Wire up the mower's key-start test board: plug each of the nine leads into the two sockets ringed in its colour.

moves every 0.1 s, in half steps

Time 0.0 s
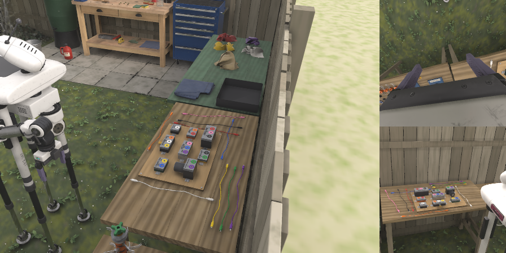C535 R363731493501600500534500594110e280705516

hold
R500496500
R500484500e500484500
R500470500e500468500
R500456500e500456500
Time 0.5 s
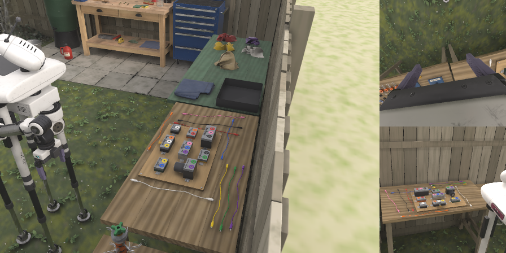C535 R363728493501600500534500594110e280702516

R500446500e503452500
R500444500e503452500
R500452500e500454500
R500456500e500456500
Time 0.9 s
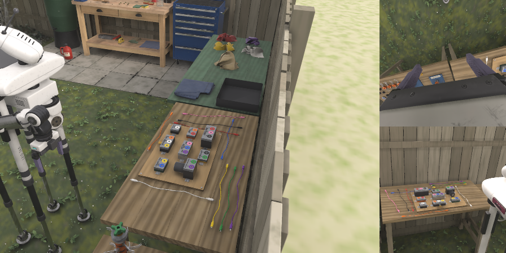C535 R363717493501600500534500594110e281692516

R500458500e500456500
R500456500e500456500
R500458500e500456500
R500458500e500456500
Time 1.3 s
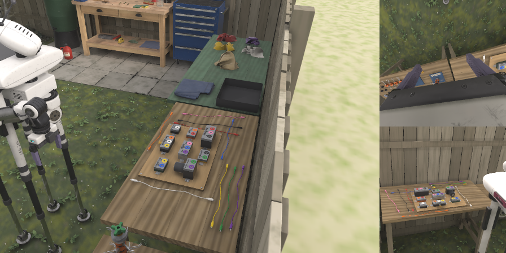C535 R363708493501600500534500594110e281683516

R500458500e500458500
R500464500e499460499
R500478500e496470499
hold
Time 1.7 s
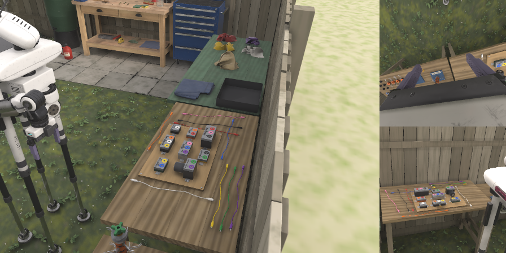C535 R363701493501600500534500594110e280675516

hold
hold
hold
hold
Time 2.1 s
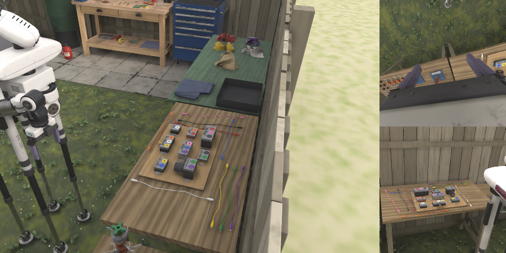C535 R363701493501600500534500594110e280675516

B502501500
B508503501
B517506502
B528509503
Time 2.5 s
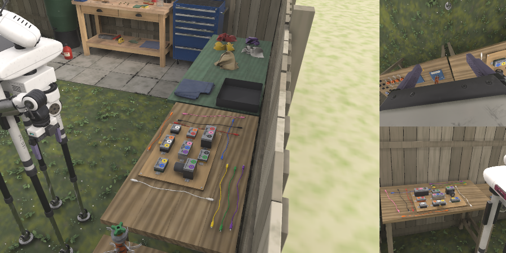C535 R365701493501600500534500594110e284675516

B538513505
B547516506
B554519506
B559521507
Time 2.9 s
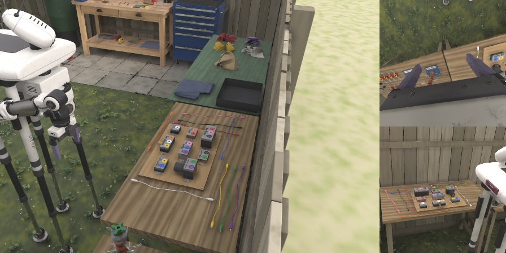C535 R386701494501600500532500595110e304675516

B564523508
B567524508
B569524508
B568524508
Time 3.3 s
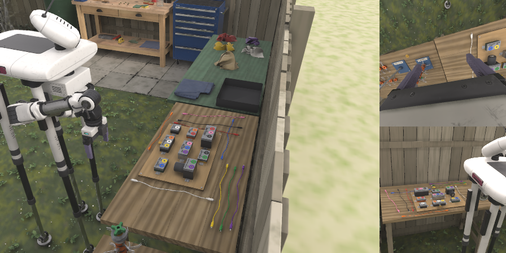C535 R418701497501600500530500595110e335675517

B566523508
B563522507
B558521507
B552519506
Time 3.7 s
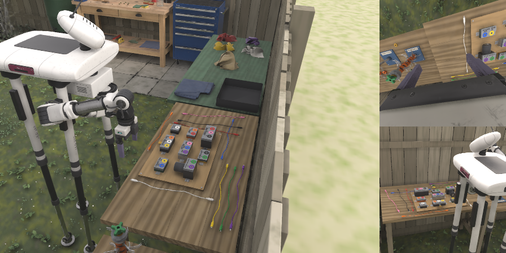C535 R448701500501600500528500596110e364675518

B544516506
B536512504
B527509503
B517506502
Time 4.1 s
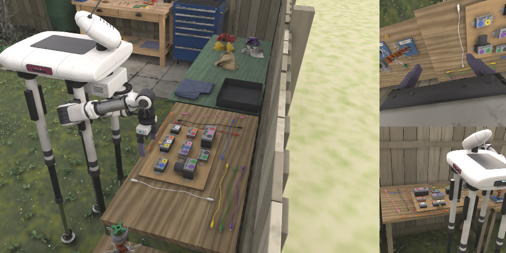C535 R466701502500600500527500596110e382675519

hold
hold
hold
hold
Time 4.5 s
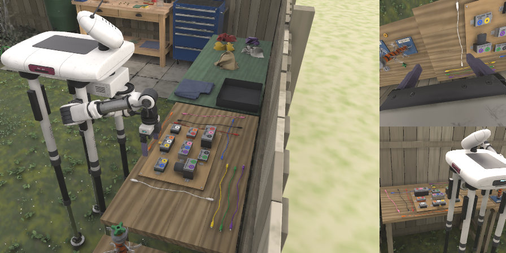C535 R467701503501600500527500596110e384675520

hold
hold
hold
hold
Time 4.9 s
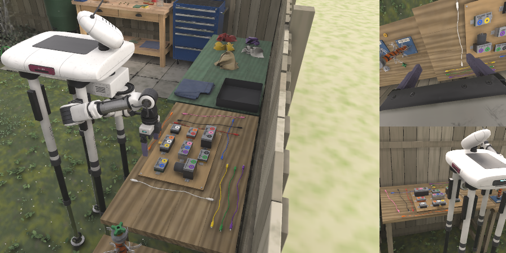C535 R467701503501600500526500596110e384675520

R503502503500500500460
R507506517500500500460
R513514536500498500460
R523522558500488500500
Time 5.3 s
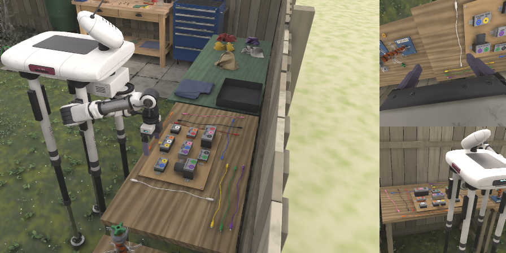C535 R469703506501600500526500597105e384676519

R530530575500476497460e509510492
R538538590501464496460e516514488
R541542601500454494460e526522480
R544542609500446494460e540524474
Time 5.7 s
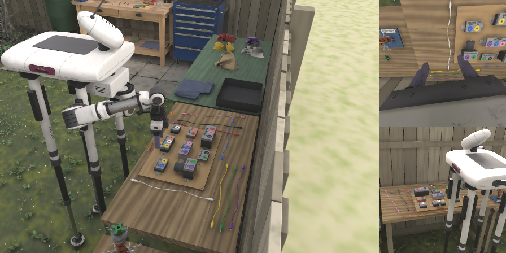C535 R476710524503600500503500600070e387678517

R546544611500442494460e549524472
R544544609503442494469e559524473
R544544609504442496500e571524472
R544544609504442496500e579520474
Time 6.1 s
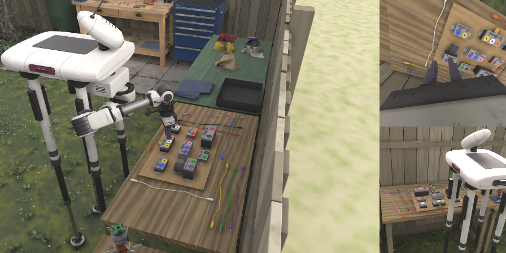C535 R484719546506600502464500593026e399683511

R544544609504442496500e591520476
R544544609505442494500e601522483
R544544609505442494500e605522487
R543544611505442494500e613518496
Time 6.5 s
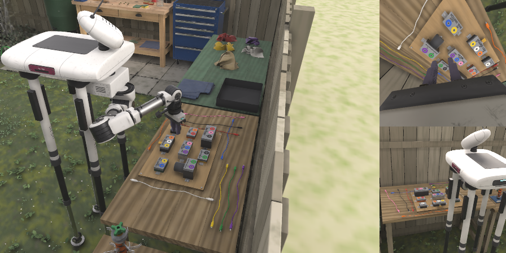C535 R492727566507599507433500574026e420687508

R542544610504442496500
R537544611505442497500
R532544612505442497500e623524521
R525544613507442498500e619526529
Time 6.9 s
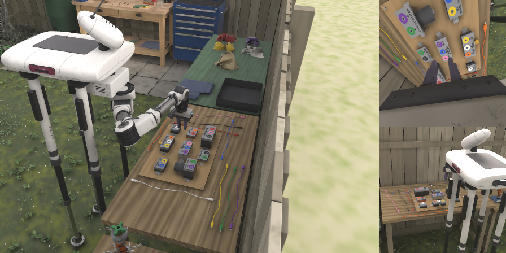C535 R500737592505599513407500536026e445691511

R518546615507442498500e618528539
R511546617507442498500e616532547
R507546616507442498500e614528562
R501546616506442500500e608530565
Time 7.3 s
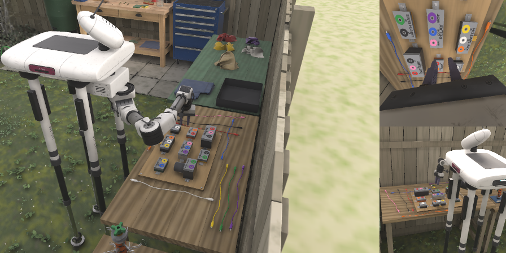C535 R503747616499598518400500496026e469697521

R494546615506444500500e605534578
R491546615507444501500e598538585
R489546614507442501500e590534591
R489548614506442503500e585536600
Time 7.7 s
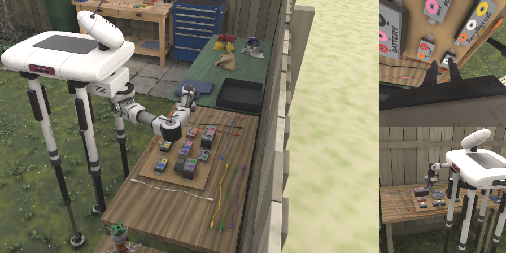C535 R501756639490597520410500456026e489703538

R491548615506442503500e578536610
R490548617506442503500e569538615
R491548615506442503500e559534623
R489546614504444504500
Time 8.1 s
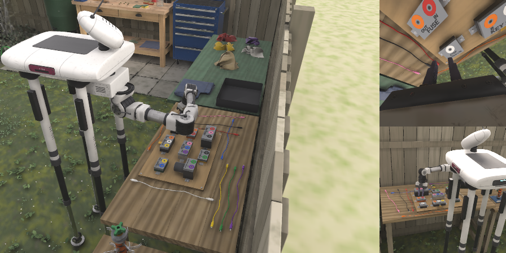C535 R498766663480596517435500424026e504711562

R491548612503444503500
R491552612503444503500
R492556608503448503500e516534629
R492556587502458504500e506526607
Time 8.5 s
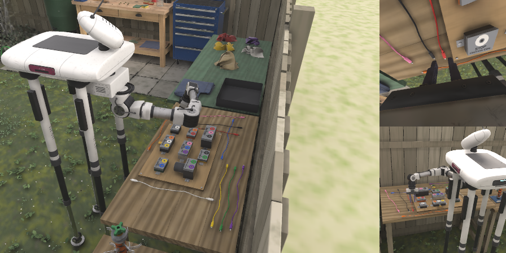C535 R496777686472595509470500405026e509719589

R495550563503468503500
R499542534501484501500
R501534514
R502520504501500499500
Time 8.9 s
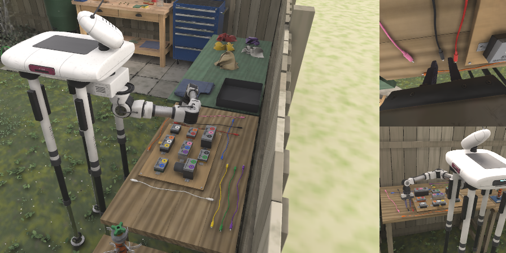C535 R495786695469595505484500401026e509723601

hold
hold
hold
R499524499
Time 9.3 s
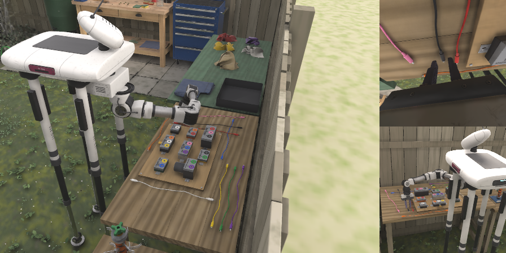C535 R495787695470595506484501401026e509724601

R496546502
R496546502499500501500e496518507
R499526501497500500474
hold
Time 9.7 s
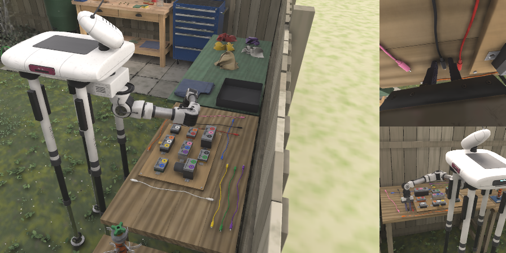C535 R494794695469595505484500401026e508727602

hold
hold
hold
hold
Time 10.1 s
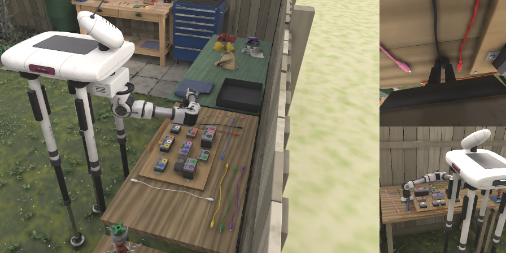C535 R494794695470595505484500401011e508727602

R499500499
R499484499
R500460500501502499500
R503432500499504489500
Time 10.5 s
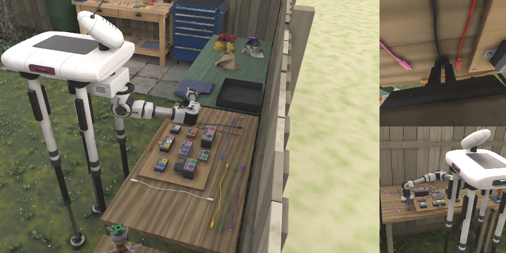C535 R494792695470595505484500401011e508725602

R504414496496506478500e510432498
R512402484492508466500e510406495
R522398469491510459500
R537408447489510455500
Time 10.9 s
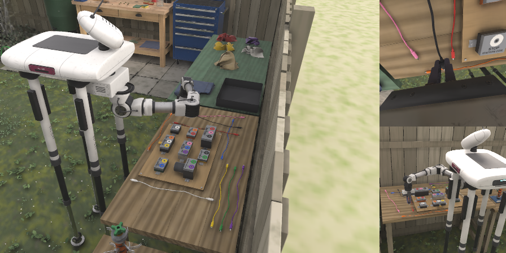C535 R497772692491600502478500402011e510709600

R547426429487510454500e495406461
R556450413486512453500
R560470406485512454500
R564488401483512456500
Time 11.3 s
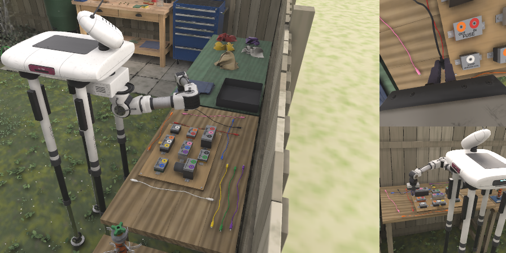C535 R506761678520598495472501404011e509692590

R565496400482512454500e485448457
R564498399482510454500e482450466
R562498400482510454500
R562498400481512456500
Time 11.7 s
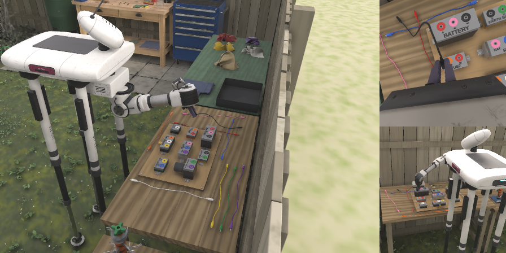C535 R521760655552583480463500407011e506683582

R562498400479512454500
R562500400478512456500
R560500403478510456500e494486495
R555502415476510457500e501496511
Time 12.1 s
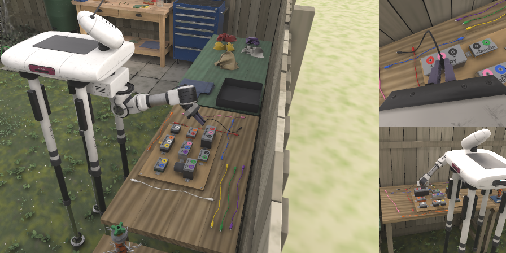C535 R534760635572559464456500410011e504680579

R543502431478510459500e507508525
R529506453481510464500
R518510471484508473500
R509506487489504485500
